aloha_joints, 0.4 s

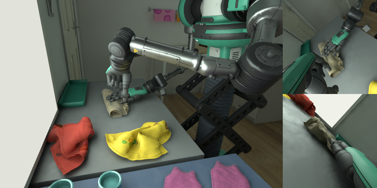R joints -4 11 -36 101 -49 -39 57, 449 -40 682, 44 -1 -90, 89 11 43, 31, tips 55 104 74, 26 144 96, 5 156 100, -18 145 97, -40 123 85. L joints 47 42 -40 93 86 -81 -58, 487 153 842, -1 0 -100, -1 100 0, 25, tips 15 -19 124, 15 -74 125, 6 -43 74, -10 -40 66, -21 -39 59. Torso joints 239. Base. Camera 562 718 1089, -22 -89 -39, -97 23 2
[0.816, 0.735, -0.690, 1.619, 1.505, -1.415, -1.013, 0.26, 0.015, -0.019, 0.124, 0.015, -0.074, 0.125, 0.006, -0.043, 0.074, -0.010, -0.040, 0.066, -0.021, -0.039, 0.059, -0.070, 0.190, -0.627, 1.769, -0.857, -0.687, 0.994, 0.32, 0.055, 0.104, 0.074, 0.026, 0.144, 0.096, 0.005, 0.156, 0.100, -0.018, 0.145, 0.097, -0.040, 0.123, 0.085, 0.239, 0.000, 0.000, 0.000]

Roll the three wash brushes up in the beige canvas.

[0.817, 0.734, -0.690, 1.617, 1.505, -1.415, -1.014, 0.26, 0.015, -0.019, 0.124, 0.015, -0.074, 0.125, 0.006, -0.043, 0.074, -0.010, -0.040, 0.066, -0.021, -0.039, 0.059, -0.030, 0.178, -0.624, 1.735, -0.818, -0.692, 0.968, 0.31, 0.055, 0.104, 0.074, 0.027, 0.140, 0.100, 0.005, 0.156, 0.100, -0.018, 0.144, 0.098, -0.040, 0.123, 0.085, 0.238, 0.000, 0.000, 0.000]
